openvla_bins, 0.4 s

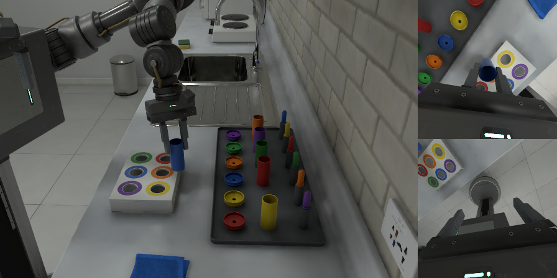R -383 -83 700, 2 87 49, -40 46 -80, 110. L -80 18 924, 11 94 31, -92 21 -33, 34. Base. Camera 606, -2 -87 -49

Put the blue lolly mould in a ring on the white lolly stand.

128 128 128 128 128 128 255 59 121 144 128 132 130 71 128 128 128
